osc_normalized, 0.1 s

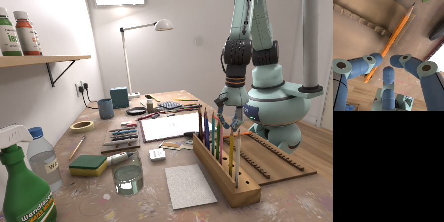R 341 339 60, -1 -10 -99, 0 -99 10, 12, tips 0 -19 147, 10 6 147, -10 6 147. Base. Camera 669 903 328, -16 -94 -30, -98 19 -7

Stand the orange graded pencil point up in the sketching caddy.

[0.000, 0.000, -0.041, 0.000, 0.000, 0.000, 0.83, 0.000, 0.000, 0.000, 0.000, 0.000, 0.000, 0.000, 0.000, 0.000, 0.000, 0.000, 0.000]
